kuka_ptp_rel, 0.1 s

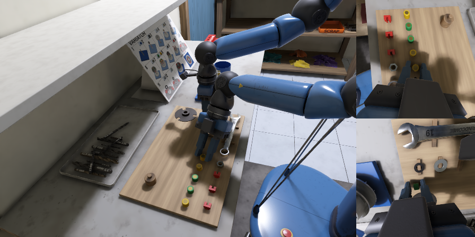R joints -37 26 55 0 -81 -159, 478 90 35, 0 1 -100, -28 96 1, 26. L joints -10 -8 90 -35 -86 97, 386 290 28, 7 57 -82, 99 -12 0, 27. Torso joints 710. Base. Camera 164 693 544, 47 -62 -62, -84 -54 -9

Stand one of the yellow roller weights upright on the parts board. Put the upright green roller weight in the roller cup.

R: PTP_REL {A1 -0.12, A2 0.43, A3 -0.76, A4 -0.25, A5 -0.11, A6 0.16}
R: GRIP(11.4)
L: PTP_REL {A1 0.01, A2 0.02, A3 -0.09, A4 0.00, A5 0.04, A6 0.01}
L: GRIP(13.8)
